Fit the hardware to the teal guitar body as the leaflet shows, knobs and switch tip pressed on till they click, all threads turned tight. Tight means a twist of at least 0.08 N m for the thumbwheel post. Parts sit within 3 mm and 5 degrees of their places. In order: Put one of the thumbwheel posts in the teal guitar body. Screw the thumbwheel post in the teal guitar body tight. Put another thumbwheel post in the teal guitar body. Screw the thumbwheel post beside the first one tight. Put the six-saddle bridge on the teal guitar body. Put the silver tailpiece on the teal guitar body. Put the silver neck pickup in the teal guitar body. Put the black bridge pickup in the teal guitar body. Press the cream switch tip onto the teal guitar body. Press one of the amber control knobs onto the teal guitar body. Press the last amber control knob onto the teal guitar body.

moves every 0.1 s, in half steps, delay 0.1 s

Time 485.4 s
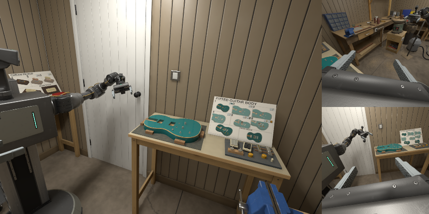C519 R391571352540511591592490461110e307594298 L439569507529529409406525478110e364585586

hold
R500498500 L500498500
R500492500e500492500 L500492500e500492500
R500482500e500482500 L500482500e500482500
R500472500e500472500 L498472499e500472500
R498464499e500464500 L498464499e500464500
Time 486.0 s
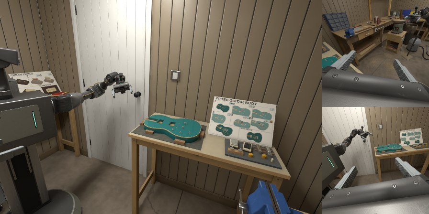C519 R392569352540511591592490461110e307592298 L439568507529529409406525478110e364583586

R498456499e500456500 L498456499e500456500
R500448500e500448500 L500448500e500448500
R500442500e502444501 L500440500e502446499
R500440500e502444501 L500440500e504446499
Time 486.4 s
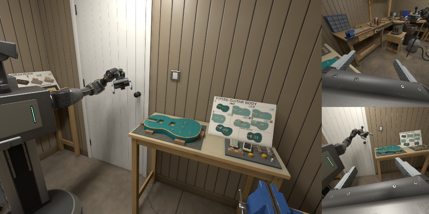C519 R391561352540511591592489461110e307584299 L439560507529529409406525478110e364575586

R500444500e500448500 L500446500e504448501
R500452500e500452500 L500452500e500452500
R500456500e500456500 L500454500e500454500
R500454500e500454500 L500452500e500454500
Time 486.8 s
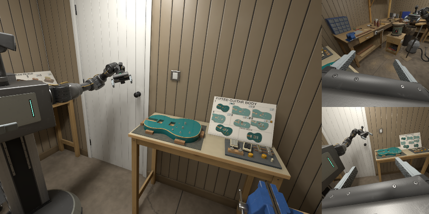C519 R392550352540511591592489461110e307573299 L439549507529529409406524478110e365565585

R500456500e500456500 L500454500e500456500
R498458499e498460499 L500460500e500460500
R498460499e500462500 L498462499e500462500
R500456500e500456500 L500456500e500458500
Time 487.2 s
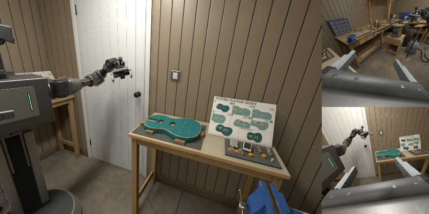C519 R392542352540511591592489461110e307565298 L439540507529529409406525478110e365556585

R500458500e500456500 L500456500e500456500
R500456500e500456500 L500456500e500454500
R500454500e500456500 L498456499e500454500
R500452500e500452500 L498452499e500452500
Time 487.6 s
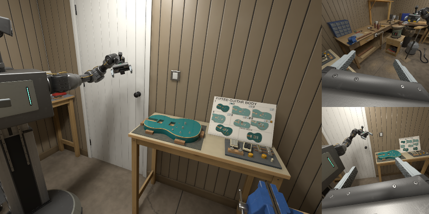C519 R391533352540511591592489461110e307557298 L439532507529529409406524478110e365548585

R498452499e500452500 L500450500e500452500
R498452499e500452500 L500452500e500452500
R500454500e500454500 L500454500e498452499
R500456500e500456500 L500456500e498456499
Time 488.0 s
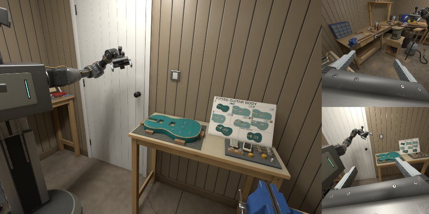C519 R391524352540511591592489461110e307547299 L439523507529529409406525478110e365539585

R500458500e500458500 L500458500e500460500
R500462500e500462500 L500462500e500462500
R500460500e500460500 L500460500e500460500
R500460500e500460500 L500458500e500458500
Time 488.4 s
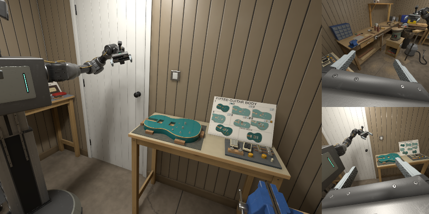C519 R391516352540511591592489461110e307539298 L439514507529529409406525478110e365531585

R500458500e500458500 L498458499e500460500
R500460500e500460500 L498460499e500460500
R498458499e500458500 L500460500e500460500
R498454499e500454500 L500454500e500454500
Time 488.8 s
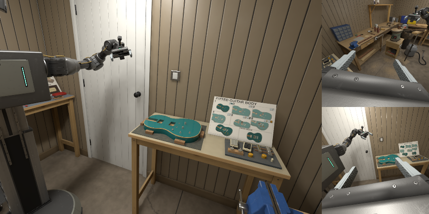C519 R392508352540511591592489461110e307531299 L439507507529529409406525478110e365523585

R500454500e498454499 L500454500e500450500
R500462500e498458499 L498460499e496456501
R500470500e498466499 L498470499e496464501
R500478500e498476499 L500478500e497472503
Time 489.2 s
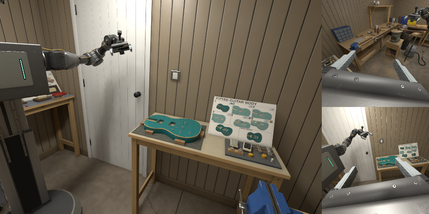C519 R392500352540511591592489461110e307523298 L439498507529529409406525478110e364514586

R500488500 L500488500
hold
hold
hold
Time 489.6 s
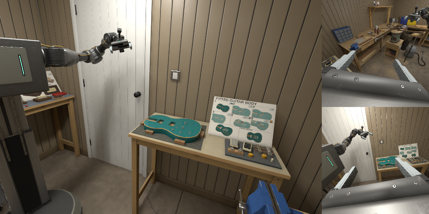C519 R391497352540511591592490461110e306520298 L439496507529529409406525478110e364511586

hold
hold
B504500502
B510500505
B517500509
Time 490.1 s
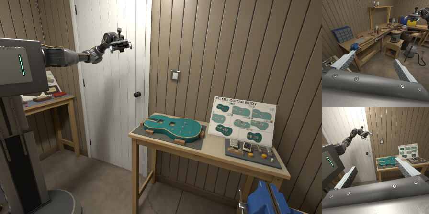C519 R392497352540511591592489462110e307520298 L439495507529529409406525478110e364511585

L507502496 B524500513
B532500517
B538501520
L504500499 B544501523
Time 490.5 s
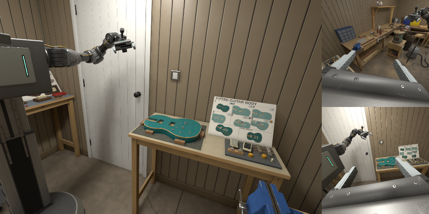C519 R402497350537511592593489464110e320520294 L444495507532529410406525475110e367511583

R502500501 B550501525
B555501527
B559502531
R504500499 B564502533
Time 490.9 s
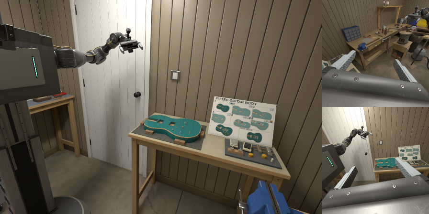C519 R429497348529511595595489472110e347520285 L459495507539529413409525467110e374511577

B569502534
L502502501 B572502535
B574503538
B576503539
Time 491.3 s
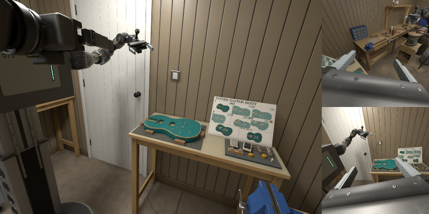C519 R463497347520511597598489482110e386519277 L476495508548529417412525458110e385511570

B577503539
B577503538
B578503539
B576503538
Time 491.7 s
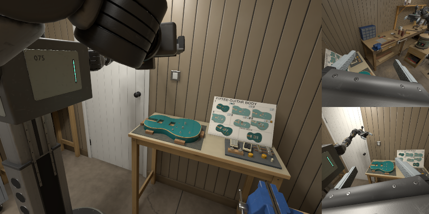C519 R501497351508511599599489493110e432519273 L495495513557529423418525449110e397511563

B575503537
R499500502 L499500502 B572503536
B570502535
B567502533
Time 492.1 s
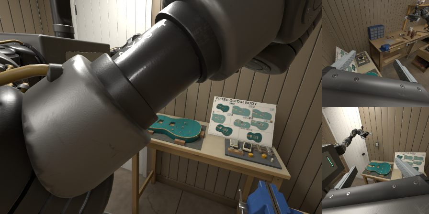C519 R537497358497511599599490504110e477519273 L513495519565529430424525440110e410511558

B562502531
B559502530
B553502527
B548501523
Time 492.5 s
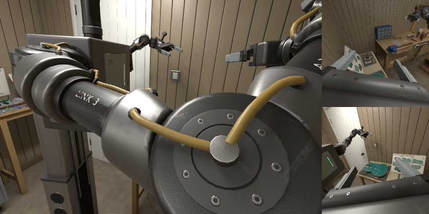C519 R565497367488511599599490513110e515519278 L528496525571529436429524434110e422511555

B542501520
L496498499 B535501517
R495498497 B529501516
L496498499 B523501511
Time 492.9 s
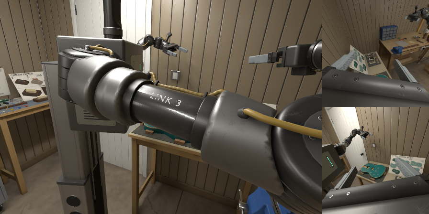C519 R584497375483511598598490519110e540519282 L537496530574529440433524429110e430511554

B515501507
B507501503
B502501504
B501501510
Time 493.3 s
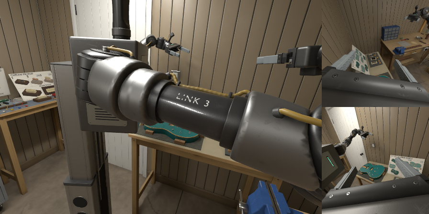C519 R590497377481511598597490520110e549519284 L541496531575529441434524429110e434511553

B501501520
R501500504 L499500502 B501501529
L501502504 B501501537
B502501545
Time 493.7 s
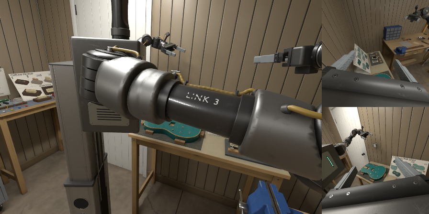C519 R590497384476511596596489525110e555519289 L533495536579529446439525425110e427510552

B503501553
B503501559
B503501566
R499500502 L498500501 B504501570
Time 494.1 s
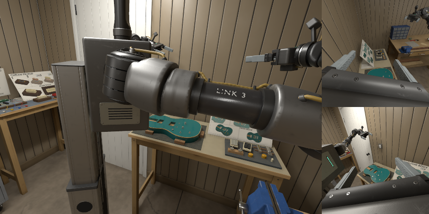C519 R592497406461511591591489540110e571519305 L512495547586529458451525416110e406511547

B504501576
R499500504 B504501580
B504501583
B504501585
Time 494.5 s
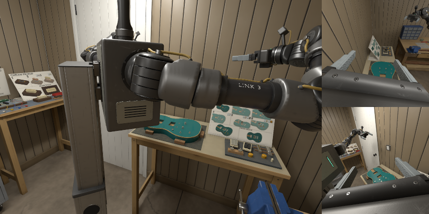C519 R590497434444511582582490557110e590519333 L484495556592529475468525408110e378511534

B504501586
B504501587
B504501586
B503501583
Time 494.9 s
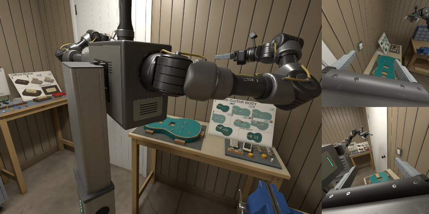C519 R578497471424511564563490577110e605519369 L442495559596529502495525403110e349511512

B503501582
B503501579
B503501573
B503501567
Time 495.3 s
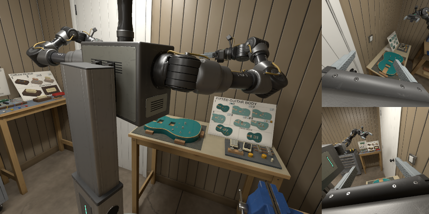C519 R560497498411511545543489589110e609519406 L408495553593529524517525405110e328511485

R502500499 B503501562
B503501555
R502500499 L502500501 B502501547
L502500501 B501501539
